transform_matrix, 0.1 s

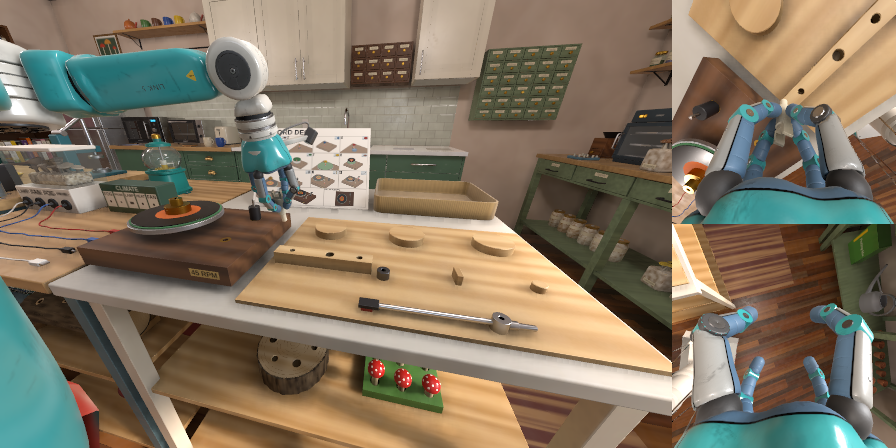R 440 -390 321, 47 -12 -87, -48 -87 -13, 76, tips 0 -45 123, 44 0 123, 0 44 123, -45 0 123. L 393 410 134, 25 7 -97, 41 -91 4, 12, tips 0 12 123, 13 0 123, 0 -13 123, -13 0 123. Base. Head 40 23. Camera 147 60 267, 70 59 -39, 65 -76 0
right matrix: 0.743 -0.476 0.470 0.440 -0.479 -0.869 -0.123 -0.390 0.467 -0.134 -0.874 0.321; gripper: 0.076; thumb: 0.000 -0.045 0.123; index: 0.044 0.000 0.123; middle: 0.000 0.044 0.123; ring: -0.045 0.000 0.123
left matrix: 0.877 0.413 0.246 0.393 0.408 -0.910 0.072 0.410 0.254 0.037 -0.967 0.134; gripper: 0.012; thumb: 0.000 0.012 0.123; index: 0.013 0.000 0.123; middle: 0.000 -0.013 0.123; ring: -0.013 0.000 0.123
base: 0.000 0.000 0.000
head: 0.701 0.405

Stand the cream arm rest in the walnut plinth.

right gripper: 0.075; index: 0.045 0.000 0.123
left matrix: 0.900 0.399 0.175 0.362 0.392 -0.917 0.074 0.453 0.190 0.002 -0.982 0.141; gripper: 0.000; thumb: 0.000 0.007 0.121; index: 0.006 0.000 0.120; middle: 0.000 -0.005 0.119; ring: -0.008 0.000 0.120
head: 0.700 0.405
